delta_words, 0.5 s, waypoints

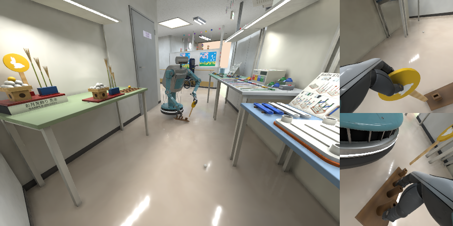R 145 871 2054, -24 96 -13, 80 27 53, 78, tips 14 3 125, 21 96 127, 4 95 126. L 446 691 2224, -36 92 -18, -65 -10 76, 4, tips 15 -38 125, 21 -56 125, 4 -57 125. Base. Camera 1036, -1 37 93, 100 1 0

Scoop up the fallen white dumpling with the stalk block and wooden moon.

R left 15 up 30 cw 5 tipleft 2 close 14t500515500i499495501m501492499 L right 6 down 18 away 8 tipaway 7 ccw 19 tipleft 8 close 4t503480493i499513495m501506498 B500500500
